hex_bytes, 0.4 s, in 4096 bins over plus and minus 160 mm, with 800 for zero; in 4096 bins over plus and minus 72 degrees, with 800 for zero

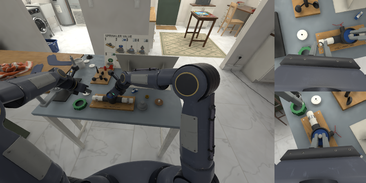R -164 510 474, -56 79 26, 44 1 90, 13. L -311 481 473, 20 85 49, 93 0 -37, 21. Base. Head -6 46. Camera 606, 0 72 70, 100 0 0

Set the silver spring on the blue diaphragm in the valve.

800800800800800800BE0800800800800800800E90800800800800800
